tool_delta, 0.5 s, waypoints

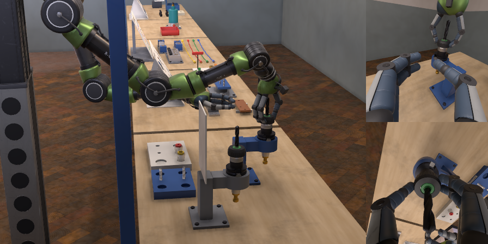R 284 613 1788, -2 100 -1, -77 -2 -64, 44, tips 0 -31 145, 12 29 147, -12 31 147. L 161 610 1919, 90 9 -42, -42 2 -91, 24, tips 0 21 145, 12 -20 146, -12 -20 147. Base. Camera 1640, 0 33 94, 100 1 0

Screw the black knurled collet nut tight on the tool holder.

R496499499502501468507t500496500i500503500m500504500 L500500499500500500501t500500500i500500500m500500500 B500500500
